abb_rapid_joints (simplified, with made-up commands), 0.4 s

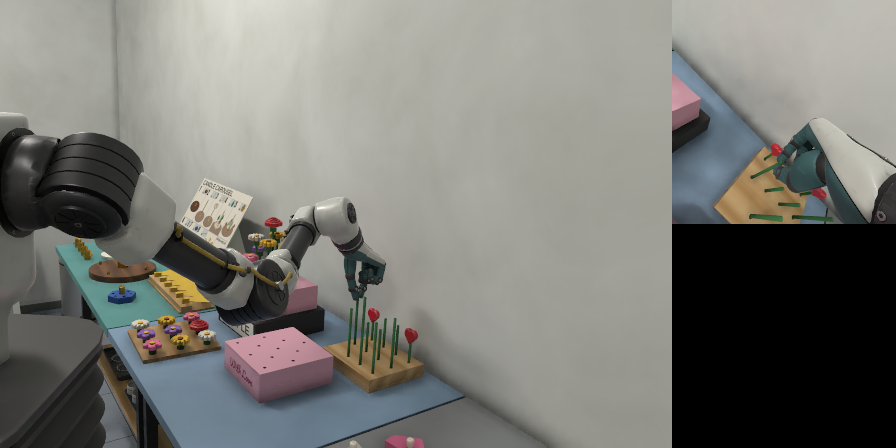R joints 43 29 62 4 -74 31, 585 -547 153, 0 0 -100, 71 -70 0, 0, tips 15 38 124, 16 55 125, 6 44 69, -10 41 61, -22 40 56. Torso joints 362. Base. Camera -632 -452 587, 98 -3 -22, -2 -100 5
MoveAbsJ [42.8,29.3,62.3,3.7,-74.0,30.7], v10, fine, tool0;
g_MoveTo 0.0;
Set_thumb [15.0,37.9,124.0];
Set_index [16.1,55.3,125.3];
Set_middle [6.3,44.1,69.0];
Set_ring [-9.8,40.7,61.3];
Set_little [-21.8,39.7,55.5];
Set_torso [361.8];
Set_base [0.0,0.0,0.0];

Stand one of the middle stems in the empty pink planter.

MoveAbsJ [37.0,32.0,79.7,9.2,-84.7,29.9], v200, fine, tool0;
Set_thumb [16.0,41.8,122.9];
Set_index [16.3,51.5,124.1];
Set_middle [6.3,44.0,68.6];
Set_ring [-9.9,40.8,60.9];
Set_little [-21.5,39.7,55.2];
